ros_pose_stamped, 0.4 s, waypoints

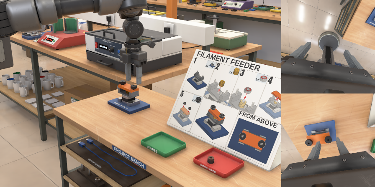R 565 -302 126, 1 1 -100, -6 -100 -1, 50. L 373 104 333, 0 0 -100, 0 -100 0, 110. Base. Camera -421 -1260 596, 68 64 -36, 68 -73 -1
right_pose: {position: {x: 0.5648, y: -0.3025, z: 0.1260}, orientation: {x: -1.000, y: 0.029, z: -0.003, w: 0.003}}
right_gripper: {position: 0.0498}
left_pose: {position: {x: 0.3735, y: 0.1043, z: 0.3335}, orientation: {x: 1.000, y: 0.001, z: 0.000, w: 0.000}}
left_gripper: {position: 0.1100}
base: {forward: 0.0000, left: 0.0000, turn_left: 0.000}

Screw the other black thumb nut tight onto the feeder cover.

right_pose: {position: {x: 0.5136, y: -0.2988, z: 0.1851}, orientation: {x: -0.987, y: -0.164, z: 0.000, w: 0.000}}
left_pose: {position: {x: 0.3731, y: 0.1044, z: 0.3334}, orientation: {x: 1.000, y: 0.001, z: 0.000, w: 0.000}}
